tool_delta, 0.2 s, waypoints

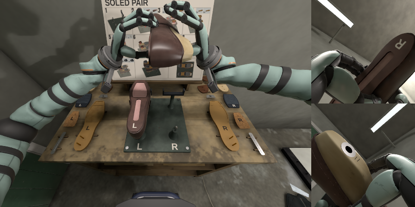R 28 87 272, -100 0 1, 0 -100 0, 81, tips 12 -11 103, 17 89 104, 3 90 105. L -6 90 271, 100 2 1, -2 100 0, 47, tips 13 -9 105, 17 -66 105, 3 -69 105. Base. Head 0 33. Camera 417, 0 77 64, 100 0 0

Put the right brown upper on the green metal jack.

R500499479t500500500i500500500m500500500 L500499500500500500485t502458486i500526493m501514497 B500500500 E499499
